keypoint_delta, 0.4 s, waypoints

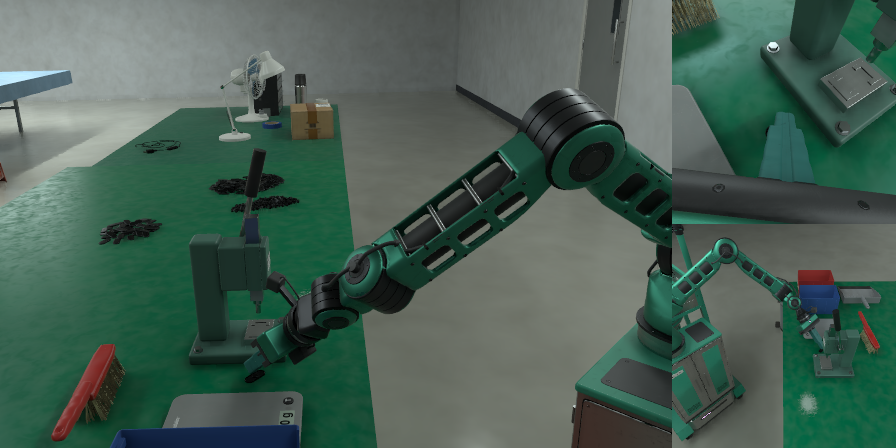R -164 601 961, -56 69 47, 64 0 77, 0. Camera 629, -1 33 94, 100 2 0

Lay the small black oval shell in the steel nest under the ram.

R504500498473499470524500532
